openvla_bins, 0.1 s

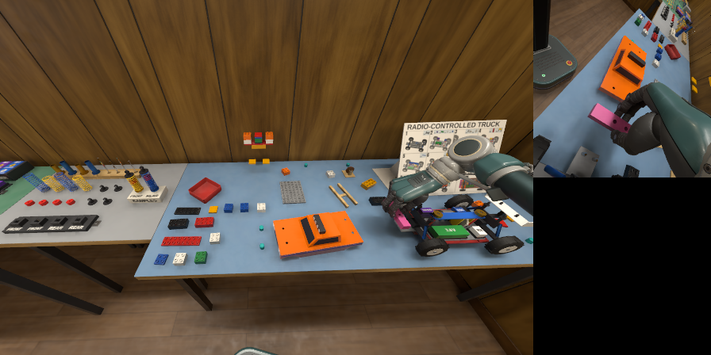R 401 105 547, 6 73 68, -100 8 1, 16, tips 15 30 124, 23 61 125, 6 61 125, -10 43 56, -22 42 51. Base. Camera 1394, 0 -74 -67

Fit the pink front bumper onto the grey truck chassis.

139 133 133 128 130 132 3 128 128 128 128 128 128 128 128 128 128 128 128 128 128 128 128 128 128
